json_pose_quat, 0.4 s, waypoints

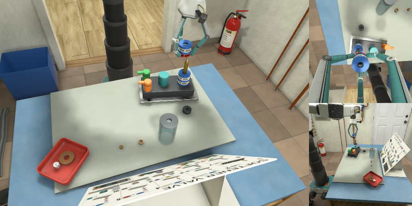R 462 173 1005, 0 0 -100, -54 -84 0, 41, tips 0 -27 198, 23 13 199, -24 14 199. Base. Camera 1054 -147 1484, -61 23 -76, 30 95 5
{"arm": {"position": [0.462, 0.173, 1.005], "rotation": [0.001, 0.959, -0.282, -0.001], "gripper": 0.041, "thumb": [0.000, -0.027, 0.198], "index": [0.023, 0.013, 0.199], "middle": [-0.024, 0.014, 0.199]}, "base": [0.000, 0.000, 0.000]}

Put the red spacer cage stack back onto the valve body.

{"arm": {"position": [0.477, 0.184, 0.987], "rotation": [0.001, 0.959, -0.282, 0.001], "gripper": 0.026, "thumb": [0.000, -0.018, 0.196], "index": [0.010, 0.006, 0.195], "middle": [-0.010, 0.005, 0.195]}}
